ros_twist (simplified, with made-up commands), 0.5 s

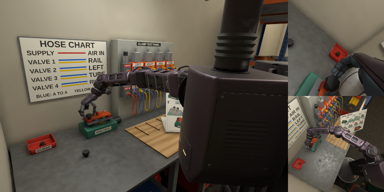R 531 -466 123, -1 2 -100, 77 63 1, 38, tips 12 14 105, 20 64 105, 5 64 105, -8 34 55, -18 33 50. Base. Camera 203 325 497, 4 -95 -30, -100 -5 4

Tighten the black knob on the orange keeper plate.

twist: {linear: {x: -0.002, y: -0.001, z: 0.000}, angular: {x: 0.01, y: 0.00, z: -0.06}}
gripper: {position: 0.024}
thumb: {thumb_x: 0.002, thumb_y: 0.016, thumb_z: 0.000}
index: {index_x: -0.001, index_y: -0.015, index_z: 0.000}
middle: {middle_x: 0.000, middle_y: -0.017, middle_z: 0.000}
ring: {ring_x: 0.000, ring_y: 0.000, ring_z: 0.000}
little: {little_x: 0.000, little_y: 0.000, little_z: 0.000}
cmd_vel: {linear: {x: 0.000, y: 0.000}, angular: {z: 0.000}}
